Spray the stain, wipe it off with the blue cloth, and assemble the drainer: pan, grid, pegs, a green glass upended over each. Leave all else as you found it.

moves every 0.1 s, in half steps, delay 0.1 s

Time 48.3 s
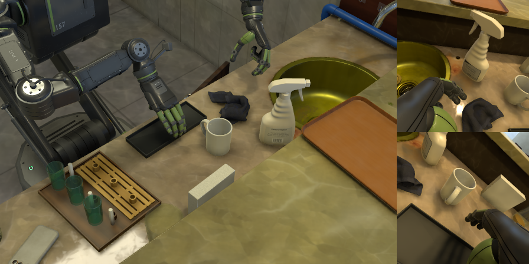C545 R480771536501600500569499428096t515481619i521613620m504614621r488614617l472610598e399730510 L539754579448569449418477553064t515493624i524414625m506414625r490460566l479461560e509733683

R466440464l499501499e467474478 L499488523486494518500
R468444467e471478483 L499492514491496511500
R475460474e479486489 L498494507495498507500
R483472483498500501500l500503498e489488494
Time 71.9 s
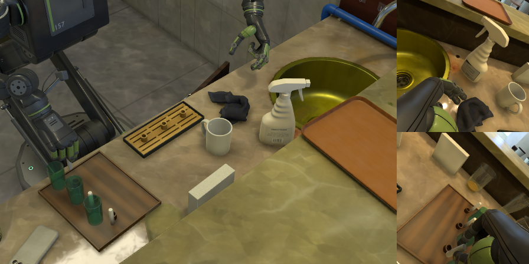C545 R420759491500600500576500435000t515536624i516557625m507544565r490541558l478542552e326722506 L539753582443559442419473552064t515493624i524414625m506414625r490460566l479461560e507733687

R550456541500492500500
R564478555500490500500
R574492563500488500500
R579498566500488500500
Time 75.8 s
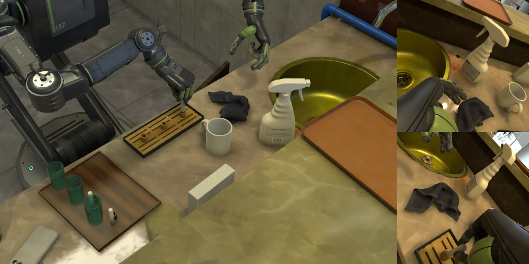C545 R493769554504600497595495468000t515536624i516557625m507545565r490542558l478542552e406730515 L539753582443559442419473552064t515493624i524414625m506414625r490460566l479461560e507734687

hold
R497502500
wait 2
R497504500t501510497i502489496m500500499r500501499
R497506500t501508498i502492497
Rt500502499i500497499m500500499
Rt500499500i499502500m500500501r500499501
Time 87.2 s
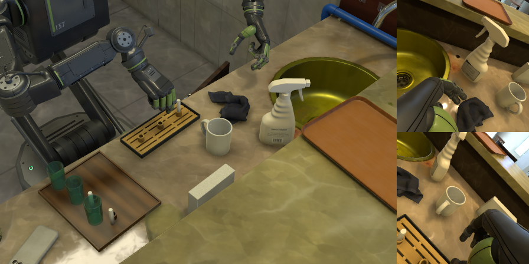C545 R476757527502600499581497442018t515524625i515570625m506544574r490540566l478539559e388723504 L539753582443559442419473552064t515493624i524414625m506414625r490460566l479461560e507733688

R461498398501532502500
R461498398503532503500
R460498397503532503500
R461498398501532502500e466504492
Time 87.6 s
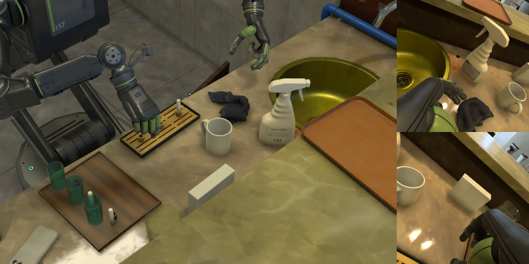C545 R468757504500600501565500424018t515524625i515570625m506544574r490540566l478539559e378722501 L539753582443559442419473552064t515493624i524414625m506414625r490460566l479461560e507733688

R461498398501534502500
R461500398501534502500
R463498397501532502500
R461498398501532502500
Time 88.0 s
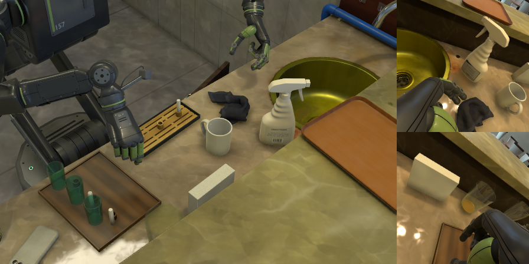C545 R460757481499600503544503410018t515524625i515570625m506544574r490540566l478539559e373722500 L539753582443559442419473552064t515493624i524414625m506414625r490460566l479461560e507733688

R461498398501532502500
R461502401501532502500
R467512414501526502500
R473522430500520500500
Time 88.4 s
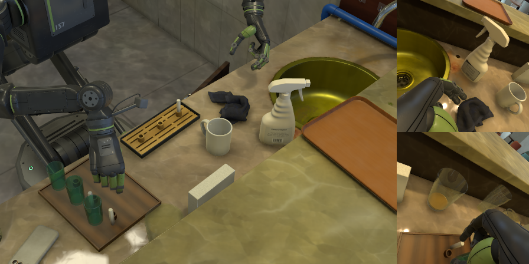C545 R452758460499600505522505403018t515524625i515570625m506544574r490540566l478539559e372721499 L539753582443559442419473552064t515493624i524414625m506414625r490460566l479461560e507733688

R481524458500512500500
R490522480
hold
R497502500
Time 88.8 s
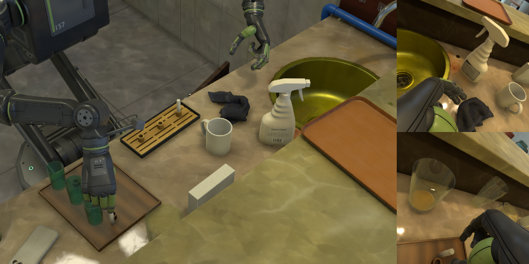C545 R450763454499600505517505402018t515524625i515570625m506544574r490540566l478539559e372723500 L539753582443559442419473552064t515493624i524414625m506414625r490460566l479461560e507733688

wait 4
R498498501
hold
hold
R500508503497500500500
R498518504494502500500t501505500i500495500
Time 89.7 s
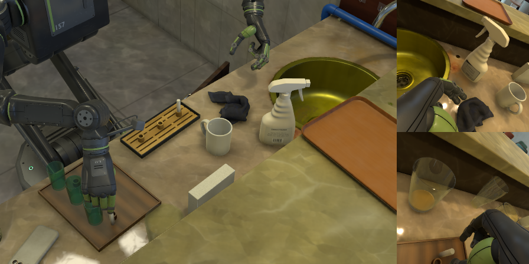C545 R450763454499600505517505402018t515524625i515570625m506544574r490540566l478539559e372723500 L539753582443559442419473552064t515493624i524414625m506414625r490460566l479461560e507733688

R497530503493502498500
R497536503493500498500i500499500
R497534503t500508498i500495499m500500499r500500499l501500499
R498528501t500506500i500495500m500500501r500500501l501500500
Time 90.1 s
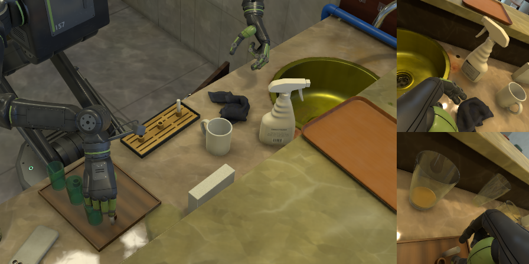C545 R450770455500600500516500401012t515528625i515566625m506544574r490540566l478539559e371727500 L539753582443559442419473552064t515493624i524414625m506414625r490460566l479461560e507733688

R498516501i500496500m500500501
R498506501t500502500i500497500m500500501r500500501l500500501
Rt499504500i500495500
Rt499505500
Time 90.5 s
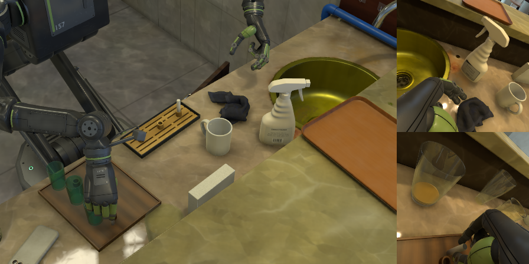C545 R450774455500600500516500401003t515534624i516561625m506544575r490540566l479539559e371728500 L539753582443559442419473552064t515493624i524414625m506414625r490460566l479461560e507733688

Rt500504500i501496500
Rt501502499
Rt501506497i501493497m500500497r500500497l500500498
Rl501500497
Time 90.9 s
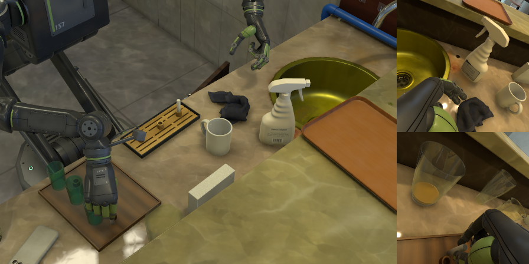C545 R450774455500600500516500401000t515536625i516559626m506544574r490540566l479539560e371728500 L539753582443559442419473552064t515493624i524414625m506414625r490460566l479461560e507733688

Rt501508498i501492498m500500497r500500497
Rm500500497r500500497l501501497
Rm500500497r500500497
Rt501508498m500500497r500500497l500500498
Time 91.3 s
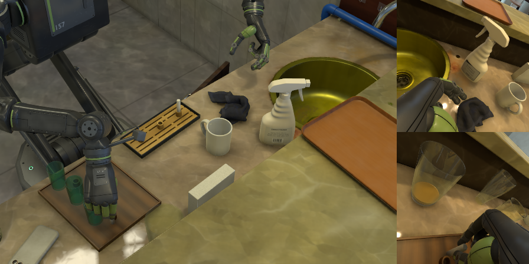C545 R450774455500600500516500401000t515536624i516558626m506544570r490540562l479540556e371728500 L539753582443559442419473552064t515493624i524414625m506414625r490460566l479461560e507733688

Rm500500497r500500497l500500498
R498490501
R498478501m500500497r500501498l500501498
R497456500
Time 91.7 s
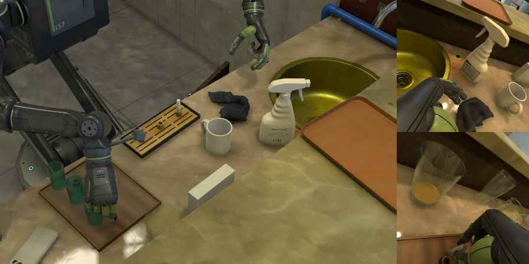C545 R450772455500600500516500401000t515537624i516558626m506544567r490540559l479540553e371727500 L539753582443559442419473552064t515493624i524414625m506414625r490460566l479461560e507733688

R498436501
R502422509500498500500m500500499r500501499
R506420522500496500500
R513436545500488500500
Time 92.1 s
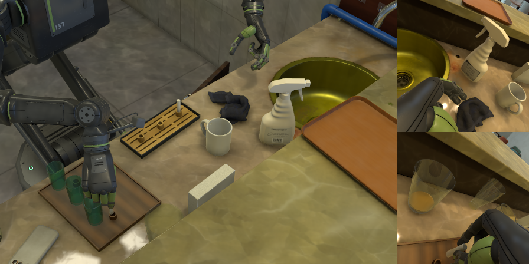C545 R450758456500600500517500401000t515537624i516558626m506544565r490541558l479541552e371720499 L539753582443559442419473552064t515493624i524414625m506414625r490460566l479461560e507733688

R520458568500480500500
R524480585500474500500
R528492598502470499500
R529500602503470500500e510512502
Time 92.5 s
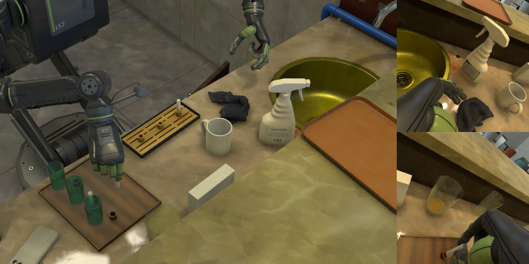C545 R455751472500600499533499406000t515537624i516558626m506544565r490541558l479541552e371718499 L539753582443559442419473552064t515493624i524414625m506414625r490460566l479461560e507733688

R530500601501468502500
R532498603500468500500
R529498602502468499500
R529498602502468499500
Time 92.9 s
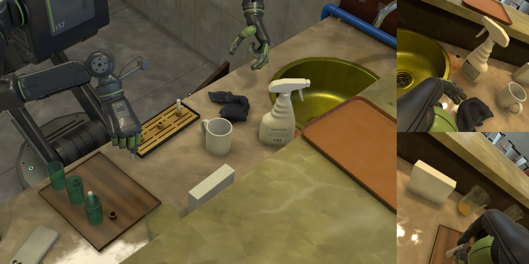C545 R463751494500600499554499416000t515537624i516558626m506544565r490541558l479541552e375720500 L539753582443559442419473552064t515493624i524414625m506414625r490460566l479461560e507733688

R530498601500468500500
R530498601500468500500
R529500600503470500500
R528504598503472500500
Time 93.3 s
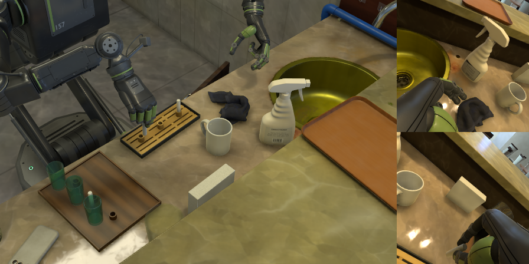C545 R470751517500600499573499432000t515537624i516558626m506544565r490541558l479541552e384720502 L539753582443559442419473552064t515493624i524414625m506414625r490460566l479461560e507733688

R528512593502474499500
R523530578502480499500
R516544561500488500500
R509542537
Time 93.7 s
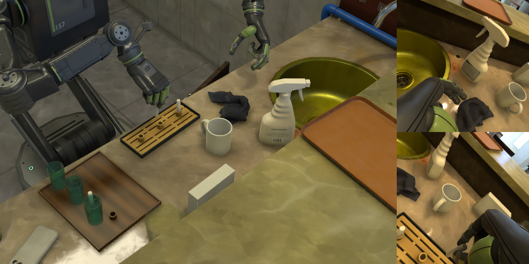C545 R476756536500600500584500445000t515537624i516558626m506544565r490541558l479541552e393723506 L539753582443559442419473552064t515493624i524414625m506414625r490460566l479461560e507733688

R503532519
R498514507502500499500
R497502503
hold
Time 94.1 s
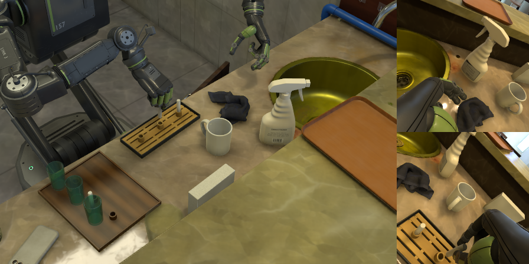C545 R477762540500600500584500446000t515537624i516558626m506544565r490541558l479541552e394725507 L539753582443559442419473552064t515493624i524414625m506414625r490460566l479461560e507733687

R499498498
R499500498
R497504503499500498500
R495508504496500498500
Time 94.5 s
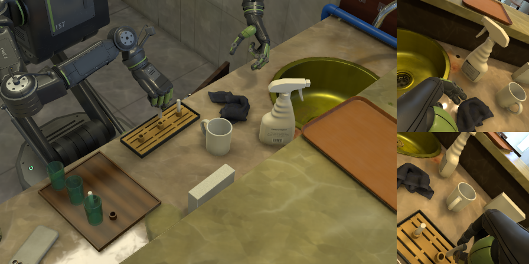C545 R477763540501600500584499446000t515537624i516558626m506544565r490541558l479541552e394726507 L539753582443559442419473552064t515493624i524414625m506414625r490460566l479461560e507733688

R495514507493500495500
R495518507492500494500
R495518507
R497516503497500497500t502508498i501492497r499501499
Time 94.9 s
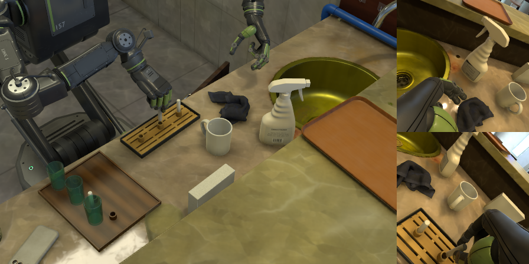C545 R477767541503600495584495446000t515537624i516558626m506544565r490541558l479541552e394728507 L539753582443559442419473552064t515493624i524414625m506414625r490460566l479461560e507733688

R497514503
R497514500
R497510500
R497504500
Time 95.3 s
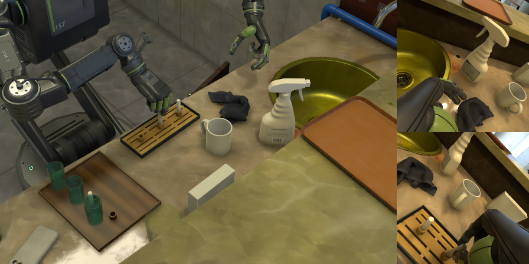C545 R477770541504600495584493446000t516536625i516558625m506544565r490542557l478541552e394729507 L539753582443559442419473552064t515493624i524414625m506414625r490460566l479461560e507733688

R497502500
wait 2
R499502498t502511496i502490496m500500499l500501499
R497502497t502512496i502489496r500501499
R497502497m500501498
R496504495t501511496
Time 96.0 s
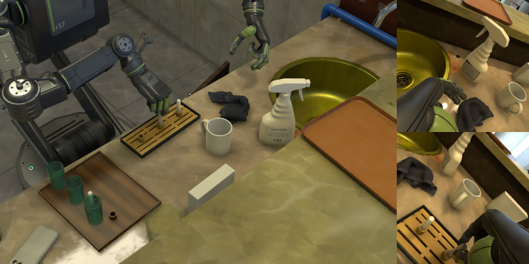C545 R477770541504600495584493446000t516537624i516558625m506544564r490542557l478542552e394729507 L539753582443559442419473552064t515493624i524414625m506414625r490460566l479461560e507733687

R496506495e500512503
R497510497
R497512497
R496512498
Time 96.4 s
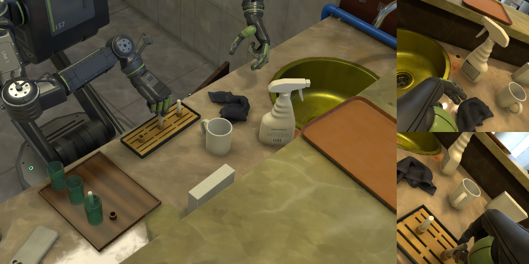C545 R477770540505600495584493446000t516537624i516558625m506545563r490543556l478542551e393731507 L539753582443559442419473552064t515493624i524414625m506414625r490460566l479461560e507733687

hold
hold
R496508498
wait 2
R497504500
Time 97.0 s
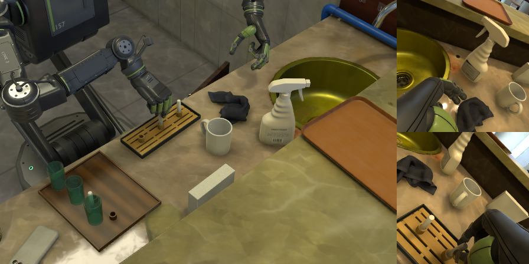C545 R477771540505600495584493446000t516537624i516558625m506545563r490543556l478542551e393731507 L539753582443559442419473552064t515493624i524414625m506414625r490460566l479461560e507733687

R497502500t501508498i501491497
R497500500t500503499i500497499
R497498500t500499500i500501500
Rt500497500i500503500
R497498500t500495500i500505500
R497492500t500490500i499509500m500498503r500499502l501498502
R497484500i499507500m500499504r500498506l500499503
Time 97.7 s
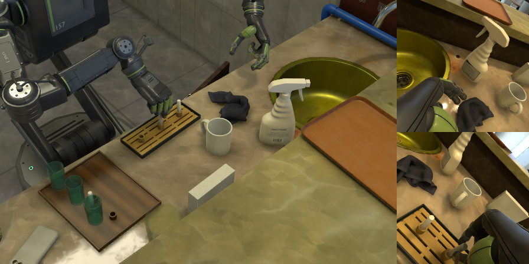C545 R477771540504600495584494446006t516533624i516562625m506545563r490543556l478542551e393731507 L539753582443559442419473552064t515493624i524414625m506414625r490460566l479461560e507733687

R498472501m500500506r500498506l501498506
R497466503m500500504r500499503
R490470506m500498505r500500502l500500503
R484480509m500498504r500500502l500500502
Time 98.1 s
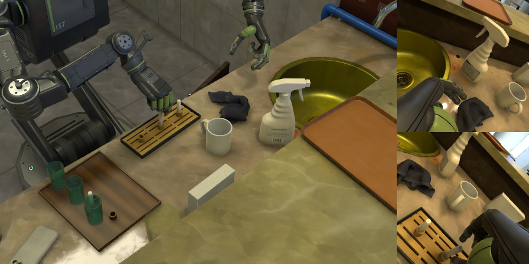C545 R477765541504600495584493446016t516526624i515568625m507544569r490541562l479539557e394728507 L539753582443559442419473552064t515493624i524414625m506414625r490460566l479461560e507733688

R481490512m500500505r500499503l500500502
R481496512m500500502r500500502
R485504508m500501501r500500502
R493510504m500501501
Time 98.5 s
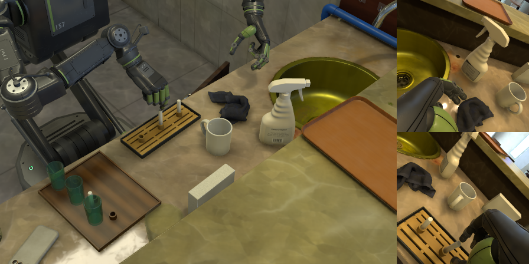C545 R473764543504600495584493446015t516526624i515568625m507543573r490540565l478539559e393727507 L539753582443559442419473552064t515493624i524414625m506414625r490460566l479461560e507733688

R497512500
R497514500
R497522500
R496528498
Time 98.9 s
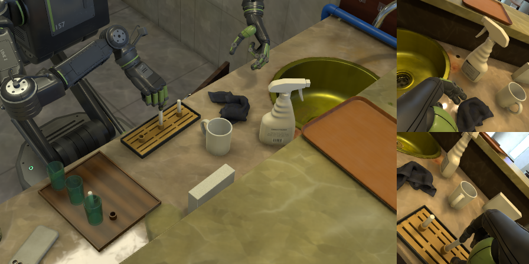C545 R473765543506600494584492446015t516526624i515568625m507544574r490540566l478539559e393728507 L539753582443559442419473552064t515493624i524414625m506414625r490460566l479461560e507733687

R495532497
R493534495
R493534498i500499501
R492536499
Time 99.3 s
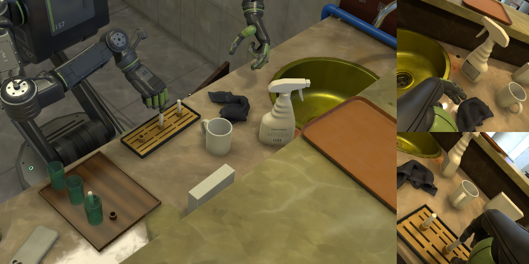C545 R473768543507600494584491446015t516526624i515568625m507544574r490540566l478539559e392730507 L539753582443559442419473552064t515493624i524414625m506414625r490460566l479461560e507733687

R492538499
R493542498
hold
hold
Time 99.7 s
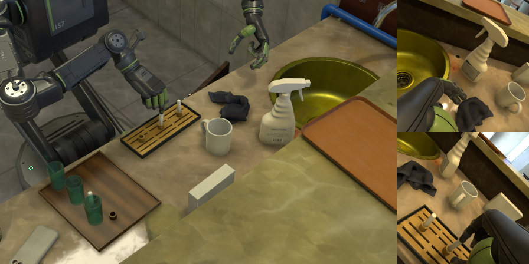C545 R474768543509599493584488446015t516526624i515567625m507544574r490540566l478539559e392730507 L538752582443559442419473552064t515493624i524414625m506414625r490460566l479461560e507733687

R489540499
R487538501
R486536502
R483534502
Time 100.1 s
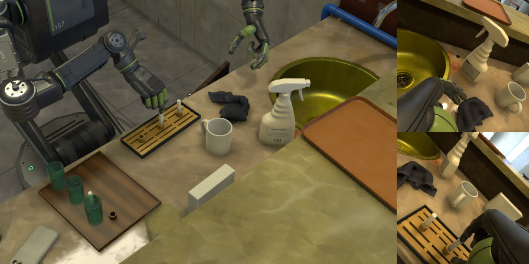C545 R473768543509599493584488447016t516526624i515570625m507544574r490540566l478539559e392730506 L538752582443559442419473552064t515493624i524414625m506414625r490460566l479461560e507733687

R484532500t499500500i500498501
R486532499
Ri500494500
hold
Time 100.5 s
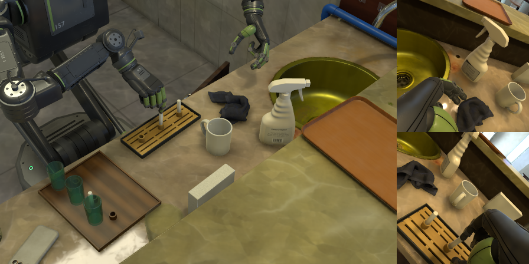C545 R472768544509599493584488447018t515525624i514573627m507544574r490540566l478539559e391730506 L539752582443559442419473552064t515493624i524414625m506414625r490460566l479461560e507733687

Ri501491499
Ri501491499
R490532498i501490498
R493526498i501490498
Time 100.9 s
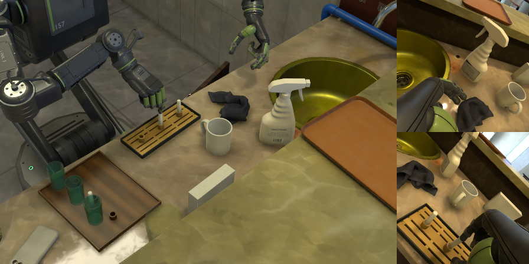C545 R472768544509599493584489447017t515525624i514570626m507544574r490540566l478539559e391730506 L539752582443559442419473552064t515493624i524414625m506414625r490460566l479461560e507733687

R497518497
R500500497
R500480494i501491499
R498458489501504504500i501495499
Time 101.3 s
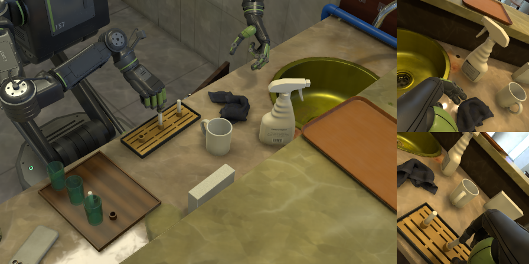C545 R472766543505600494584493446013t515525624i515562625m507544574r490540566l478539559e392728506 L539753582443559443419473552064t515493624i524414625m506414625r490460566l479461560e507733687

R494446481501508502500t500498500i500505500
R485456471500518500500i499508501
R477472459500526500500i499508501
R476486452502532499500e489502496
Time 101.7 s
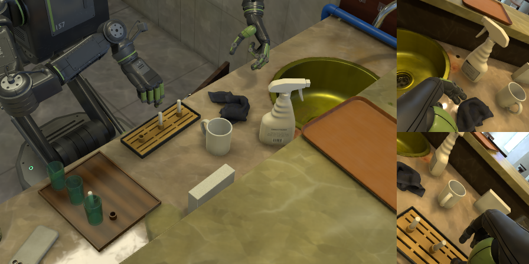C545 R470757537504600494577493436017t515524624i515568625m507544574r490540566l478539559e391723505 L539753582443559442419473552064t515493624i524414625m506414625r490460566l479461560e507733687

R475496450503536500500e488500495
R475500453501536502500e490478495
R475498453500538500500e489472494
R473498452500538500500e488468492
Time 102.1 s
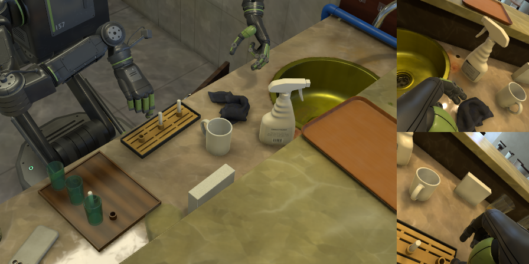C545 R465757526502600495556494417018t515524624i515569625m507544574r490540566l478539559e387720504 L539753582443559442419473552064t515493624i524414625m506414625r490460566l479461560e507733688

R473498452500536500500e483458493
R473496452502536499500e486456496
R475498453503538500500e486460496
R475500450501538502500e492468499
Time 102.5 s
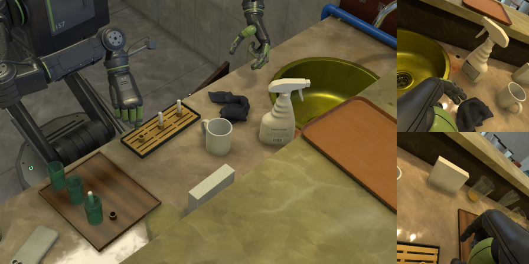C545 R459757516501600496530496405018t515524624i515569625m507544574r490540566l478539559e384711502 L539753582443559442419473552064t515493624i524414625m506414625r490460566l479461560e507733688

R475498450500536500500e489468499
R475498453502536499500e491462502
R475498453502538499500e494470502
R473498452501538502500e494474502
